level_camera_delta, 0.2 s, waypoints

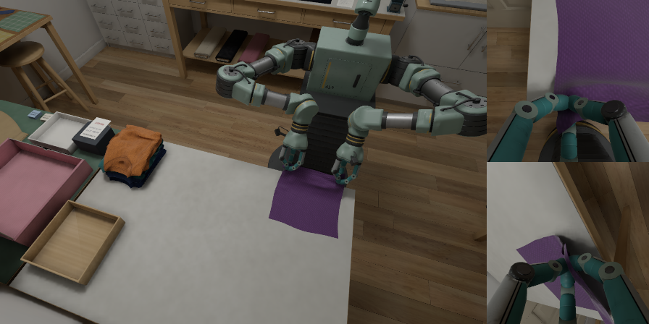R 177 804 558, -15 87 -47, 96 25 16, 0, tips 0 -6 143, 8 2 145, -5 2 143. L 364 804 498, -15 87 -48, -95 -25 -16, 0, tips 0 7 144, 6 -2 144, -9 -3 145. Base. Camera 863, 0 81 59, 100 0 0

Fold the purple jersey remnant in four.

R496484485505500498532t500522484i469484471m528484474 L495483486506500498534t500476483i469516472m534517469
